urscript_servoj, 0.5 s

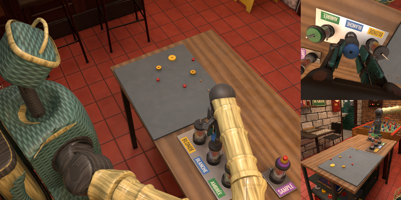R joints 126 71 62 128 -77 -88 68, 552 -332 1036, 0 0 -100, 24 97 0, 39. Torso joints 624. Base. Camera -52 -791 2124, 37 54 -76, 77 -63 -7
servoj([2.1972, 1.2361, 1.0811, 2.2401, -1.3517, -1.5322, 1.1940])
rq_move(166)
set_torso([0.624])
set_base([0.000, 0.000, 0.0000])

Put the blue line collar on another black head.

servoj([2.1812, 1.2386, 1.0632, 2.2469, -1.3766, -1.5088, 1.1966])
rq_move(187)
set_base([0.000, 0.000, 0.0004])
